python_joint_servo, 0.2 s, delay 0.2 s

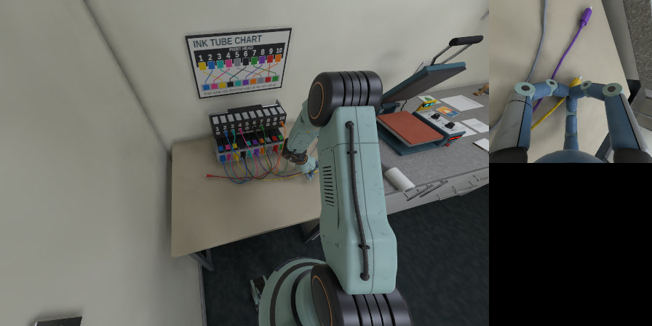R joints 13 44 110 107 -38 26, 436 -262 867, -3 -61 -79, -89 -35 30, 2, tips 0 -11 132, 5 3 130, -9 7 132. Torso joints 310. Base. Head -14 52. Camera 43 191 1556, 60 -15 -78, -25 -97 0
arm.servo_j([0.230, 0.771, 1.915, 1.871, -0.663, 0.450])
arm.gripper.move(0.002)
arm.move_thumb(0.000, -0.011, 0.132)
arm.move_index(0.005, 0.003, 0.130)
arm.move_middle(-0.009, 0.007, 0.132)
torso.move(0.310)
base.move(0.000, 0.000, 0.000)
head.move(-0.251, 0.899)

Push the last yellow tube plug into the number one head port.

arm.servo_j([0.230, 0.754, 1.920, 1.888, -0.668, 0.428])
arm.gripper.move(0.000)
arm.move_thumb(0.000, -0.004, 0.128)
arm.move_index(0.000, 0.000, 0.126)
arm.move_middle(-0.001, 0.000, 0.126)
